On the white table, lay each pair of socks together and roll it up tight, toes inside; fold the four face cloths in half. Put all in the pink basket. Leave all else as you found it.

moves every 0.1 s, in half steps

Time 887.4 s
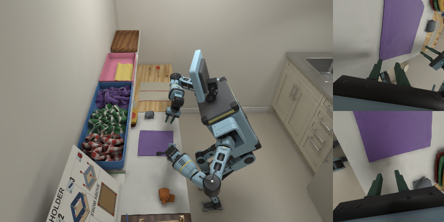C538 R505819622467594498406467495034e521768700 L509817542499574568512433573034e564782449

R488486505500500491500 L494490490491520518500
R486486504501500489500 L492490489492520519500
R486486506501500489503 L492490489493520517504
R487486507500500491500 L492490489493520517500
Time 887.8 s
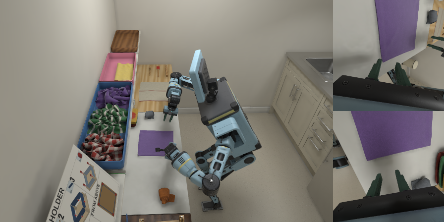C538 R502816623475597499403475495037e522766701 L508815540499578563532441574038e562781450

R487486507500500491500e502484501 L492490489492522519500
R488486505500500491500 L494492490492520519500
R488486505500500491503 L494492490492520519500
R491490504499500493500 L493492492492516514500
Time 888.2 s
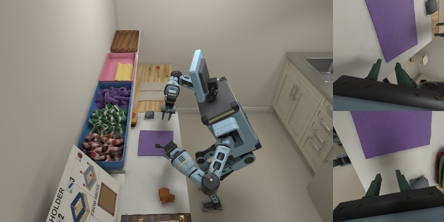C538 R500813624481598499402481495040e522763701 L507813537498581559551451571038e561780450

R492492502500500496500 L494494494495510509500
hold
L501500498500502500500
hold
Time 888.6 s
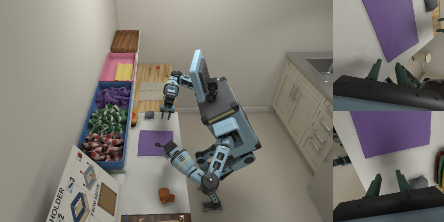C538 R499812624482598499402482495040e522762701 L506812537498582557554453569038e561780450

L500500500500500500500
L499500502499500502500
R495502497499500497500 L495500504496506503500
R489502494500500496500 L490502506493512505500
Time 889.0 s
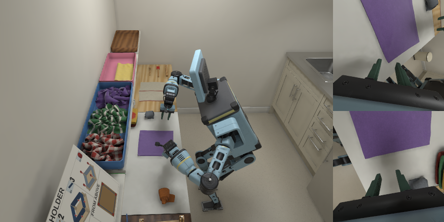C538 R499812624483599499401483495040e522763701 L505812537498583556557455569038e560780451

R482504491500500496500 L484504509487516507500
R479504489501500494500 L480504512484520509500
R477504488499500493500 L478504511484524509500
R477504488499500493500 L478504511484524509500
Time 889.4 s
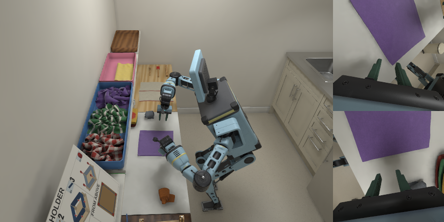C538 R494813621488599499401488495040e519763698 L501813540501589546570466563038e551781456

R477506488501500494500 L477504513484524509500
R477506488501500494500 L477504513483524511500
R478506486498500495500 L477504513483524511500
R480506487498500495500 L476504510484522509500
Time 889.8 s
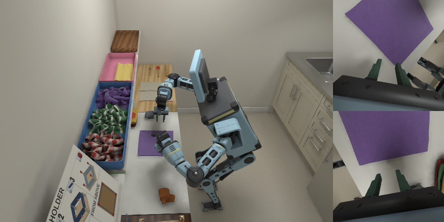C538 R489815618493600499400493495040e516764694 L496814542501594534583480553038e542781463

R482510488500500496500 L478504511484522509500
R483514489500502496500 L477506513483524511500
R486518488 L476508515483524511500
R489520487501500498500 L478512515485524508500e467486532
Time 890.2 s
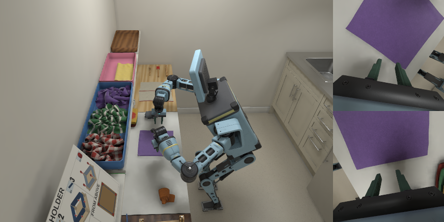C538 R486818616496600500400496496040e514766690 L491816545500598522592492539038e534779470

R489520487501500498500e491504484 L479516514486524506500e469488533
R490520485499502497500 L480520516485526503500
R489520487499502497500 L482524517485526503500
R490522485499502497500 L481528519485526503500
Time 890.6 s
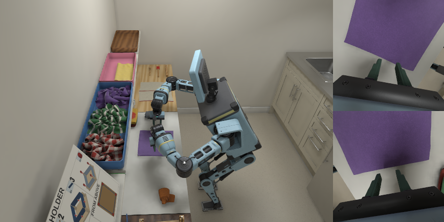C538 R483822613498600500400498497040e513768686 L487820549500599511598497521038e528778477

R490522485499502497500 L481528519485526503500
R490522488 L482526517486526504500
R493516492501500498500 L485520515489520503500
R495510493 L490514510493514501500
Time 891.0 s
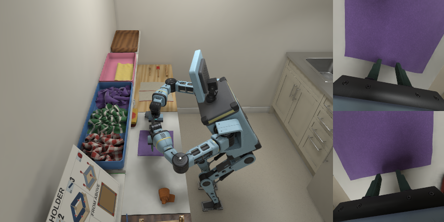C538 R482826610500600500400500498040e511770683 L483825552500600501600500504038e523779485

L495508504
R498502499
L500500500499500502500
hold
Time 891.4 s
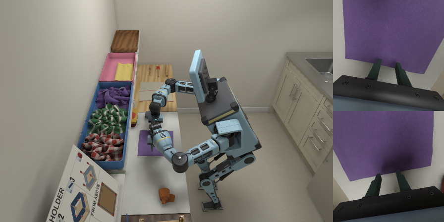C538 R481827610500600500400500497040e511770682 L483826553499600500600501502038e522779486

L500500500500500500500
hold
R501504498 L500504500
R502510496 L501510498
R502516496 L502516496
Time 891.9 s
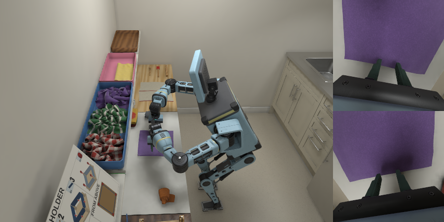C538 R482828610500600500400500497040e511771682 L483827553500600500600500502038e522779486

R500518496 L500518496
R501518494 L500518496
R503518495 L500518496
R502514496 L502516496501500498500
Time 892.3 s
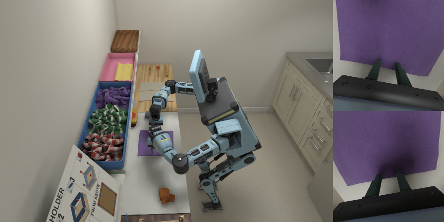C538 R482832609500600500400500497040e511773681 L483831552500600500600500502038e523781486

R501510498 L501512498
hold
hold
hold
R500502500 L500500500
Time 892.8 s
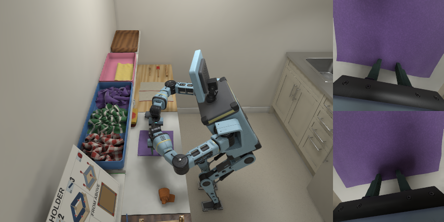C538 R482833608500600500400500497040e511774681 L483832551500600501600499502038e524782486

R500504500 L500504500
R500506500 L500506500
R500506500 L500506500
R500506500 L500506500
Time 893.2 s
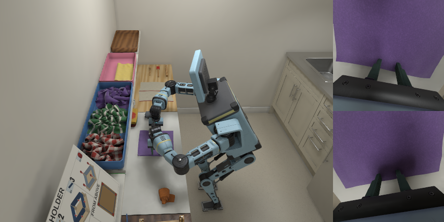C538 R482834608500600500400500497040e511774681 L483833551500600501600500502038e524782486

hold
R500506500501502498496 L500506500500500500496
hold
R500506500500500500496
hold
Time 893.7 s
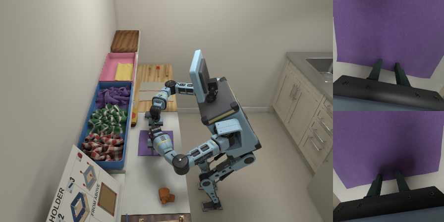C538 R482834608500600500400500498036e511774680 L483833551500600501600500502035e524782486

hold
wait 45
R500508500499500497496 L498508499498500499496
hold
R502506501 L500506500
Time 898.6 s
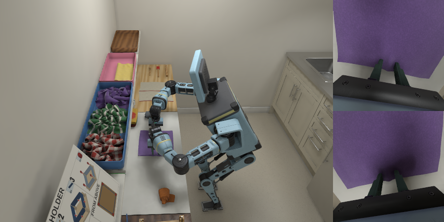C538 R482834608500600500400500498032e511774681 L483833551500600500600500502031e523782486

R502506501501500498497
hold
hold
R500506500500500500496 L501506498500500500496
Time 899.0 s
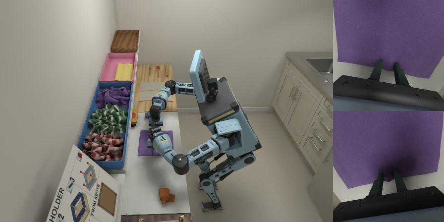C538 R482834608500600500400500498030e511774681 L483833551500600500600500502031e523782486

hold
L500506500501500498496
L500506500501500498497
hold
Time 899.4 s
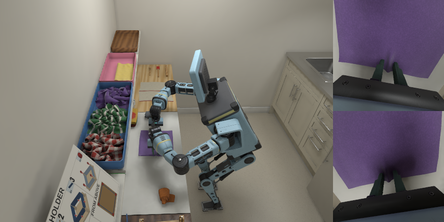C538 R482834608500600500400500498026e511774681 L483833551500600500600500502025e524782486

hold
R502506501501500498496 L500506500500500500496
hold
R500508500500500500497
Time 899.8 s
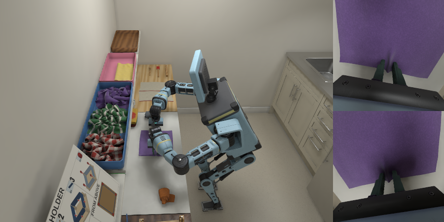C538 R482834608500600500400500498022e511774680 L483833551500600501600500502021e524782486

R500506500
R500506500501500498497 L500506500500500500496
hold
L500506500500500500497
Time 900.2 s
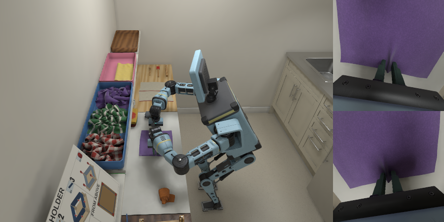C538 R482834608500600500400500498017e511774680 L483833551500600501600500502017e524783486

hold
R502506501500500500496 L501506498498500499497
hold
R500506500500500500497
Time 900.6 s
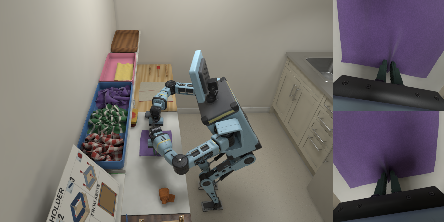C538 R482834608500600500400500498013e511774680 L483833551500600500600500502012e524782486

hold
R500506500501500498497 L498506499501500498497
hold
L500506500500500500497
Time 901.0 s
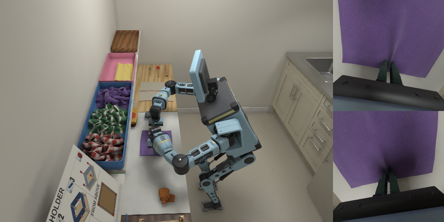C538 R482834608500600500400500498008e511774680 L483833551501600500600499502009e524782486

hold
R500506500500500500497
hold
L500508500500500500497
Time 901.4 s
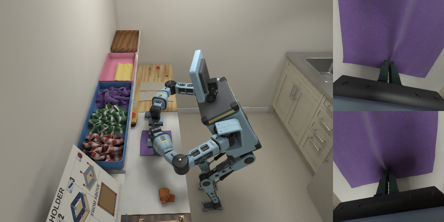C538 R482834608500600500400500498005e511774680 L483833551500600500600500502005e524782486

hold
L498506499
R499506502498500499507
hold
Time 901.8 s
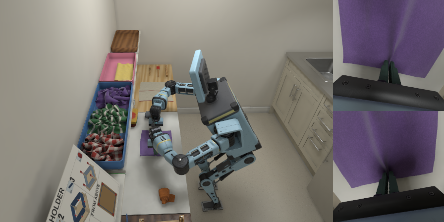C538 R482834608500600499400500498005e511774681 L483833551500600500600500502004e524783486

L500506500500500500508
hold
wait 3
R500498500 L500498500
R500490500 L501490498
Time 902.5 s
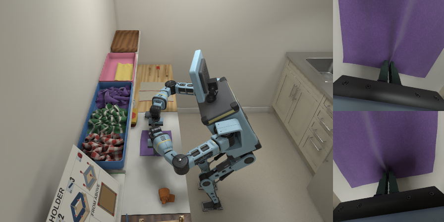C538 R482833608500600500400500498005e511774681 L483833551500600500600500502005e524782486

R499478502502500501500 L501478498
R499468502 L500468500498500499500
R500466500 L502466501
R500466500501498503500 L502466501499498502500
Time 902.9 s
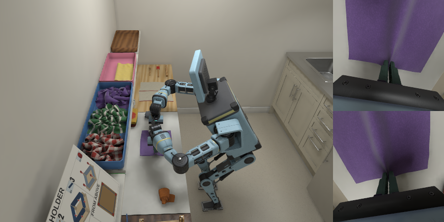C538 R482828608500600500400500498005e511772681 L483827551500600500600500502005e523780486

R500466500 L501466498500498504500
R502466501500500504500 L503466499
R502466501 L503466499501500503500
R500466500501498503500 L502466501
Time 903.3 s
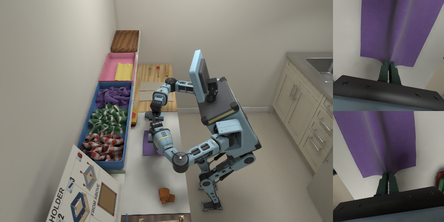C538 R482821609497600500400497498005e511768682 L484820551498600500600502503005e523777485

R501466498501498503500 L502466501500498504500
R501466498e502476505 L502466501
R502466501498500504500 L503466499499500502500
R502466501500500504500 L504466502500500504500
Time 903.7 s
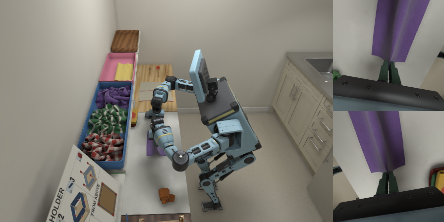C538 R482813608495600500400495497005e511763682 L484812551495600500600505504005e522773485

R503466499500500504500 L504468502
R503466499500498504500 L503466499500500504500e499478497
R503466499499498506500 L505466498499500506500e501466494
R504466500501500507500 L507466499500498509500e502456492
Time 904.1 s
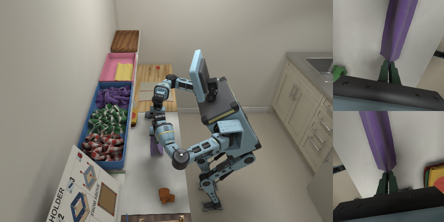C538 R483805608491600500401491496005e511760683 L485804551491600499600509504005e522768484

R504468500501500507500 L506468501501498507500e503464490
R504466500501500507500 L504468500501500507500
R504466502501500507500 L504466500499500506500
R504466502501498507500 L504464500499500506500
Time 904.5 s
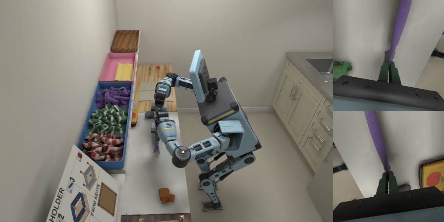C538 R484798608485599500401485496005e511756683 L486797551485599499599515505005e523762482

R504466500499498506500 L506466501501500507500e504468497
R504468500499500506500 L507468499501498507500e507462490
R503474499499500506500e504480502 L504476500500498504500e506470492
R503482499500500504500 L503484499498500504500
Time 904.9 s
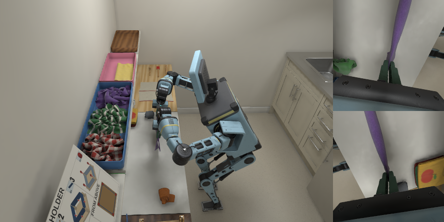C538 R485791609480598499402480495005e512752684 L488791552481598499598519505005e524755481

R500490500 L500490500
hold
R500500500
hold
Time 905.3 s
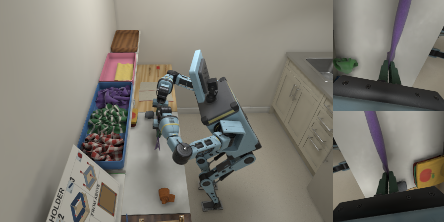C538 R485790609480598499402480496005e512751684 L488789552480598498598520505005e524754482

hold
hold
hold
hold
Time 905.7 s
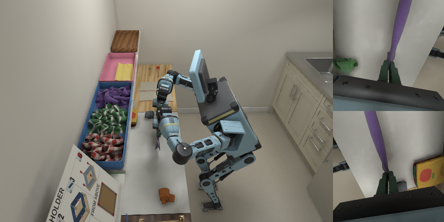C538 R485790609480598499402480496005e512751684 L488789552480598498598520505005e524754482

hold
hold
hold
hold
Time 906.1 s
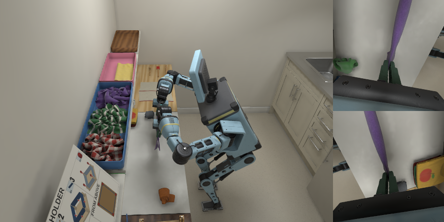C538 R485790608480598499402480495005e512751684 L488789552480598498598520505005e524754482

hold
hold
hold
R500494500e498504499 L500492500502500501500e500504500
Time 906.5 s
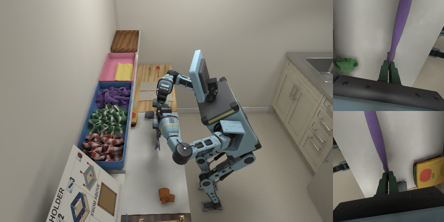C538 R485790608480598499402480495005e512751684 L488789552480598498598520505005e524754482

R500482500e497506496 L500482500e501502503
R499470502501500503500e498498495 L500472500e499494506
R499462502e501488494 L500462500499500502500e498486508
R502456501e499482493 L502454501e499482511
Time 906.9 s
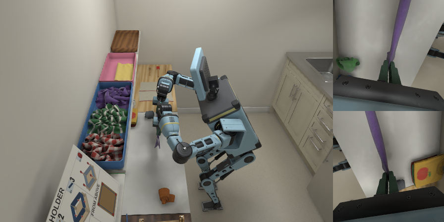C538 R485784609479598499402479495005e512751683 L488783551479598499598521505005e524753482

R500452500e502474492 L500450500e501472507
R500458500e503472495 L500458500e503470506
R500458500e505468496 L500458500e504468505
R500454500e505464496 L500454500e504462505
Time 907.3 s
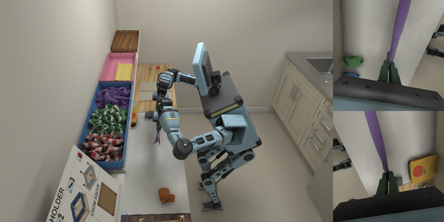C538 R485774609478598499402478496005e513744681 L488773551479598499598521505005e524747484

R500458500e505468496 L500458500499500502500e504466505
R500460500e506468497 L500460500e504468505
R500456500499500502500e506464497 L500456500e507462504
R500458500e508464498 L500458500e507462504
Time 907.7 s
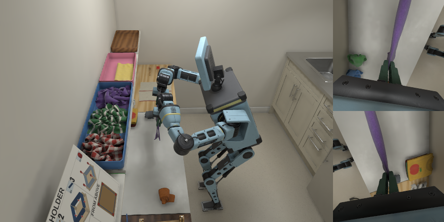C538 R485764609478598499403478496005e514737681 L488763551478598499598522505005e525739485

R500460500e508464498 L500460500e510464503
R500458500e509460496 L500458500501500503500e510460503
R500462500e511462497 L500462500e512462502
R502460501501500503500e514462496 L500460500e513462505
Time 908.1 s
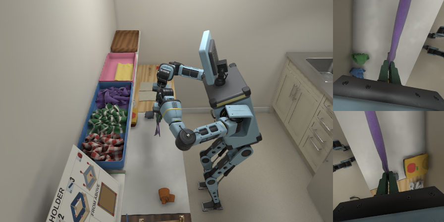C538 R485755609478598499403478495005e516729680 L488755551478597499597522505005e527730486

R500452500e516456495 L500452500e514454508
R500454500e517454493 L502454501e517454507
R500460500e519458494 L502460501e519456508
R500462500e522460493 L500462500e520458509
